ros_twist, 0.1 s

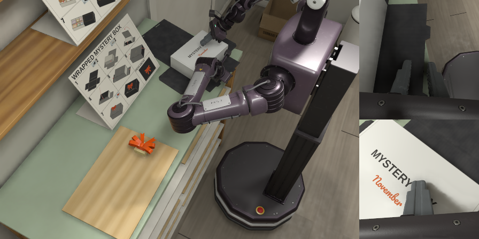R 499 -128 990, 53 38 -76, 59 -81 1, 0. L 342 -45 931, 1 -63 -78, -97 17 -15, 23. Base. Camera -48 1029 2192, 29 -49 -82, -86 -51 0

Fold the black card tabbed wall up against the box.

right_twist: {linear: {x: 0.000, y: 0.000, z: 0.000}, angular: {x: 0.00, y: 0.00, z: 0.00}}
right_gripper: {position: 0.000}
left_twist: {linear: {x: 0.015, y: -0.002, z: -0.035}, angular: {x: 0.01, y: 0.05, z: 0.00}}
left_gripper: {position: 0.023}
cmd_vel: {linear: {x: 0.000, y: 0.000}, angular: {z: 0.00}}
